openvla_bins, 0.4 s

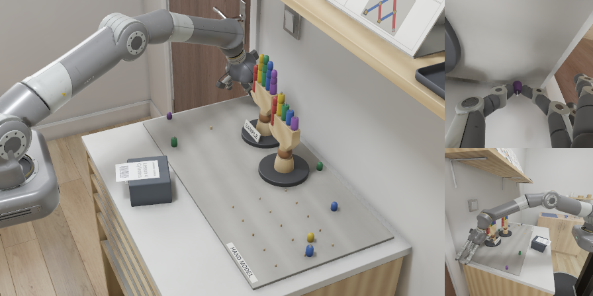R 105 -175 2075, 34 58 74, -58 -49 65, 10, tips 0 -21 175, 30 105 172, 0 13 178, -30 105 171. Base. Camera 1127, 0 -81 -59

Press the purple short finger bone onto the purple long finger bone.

76 121 109 135 137 141 0 128 128 128 128 124 129 128 128 128 128 125 130 128 128 128
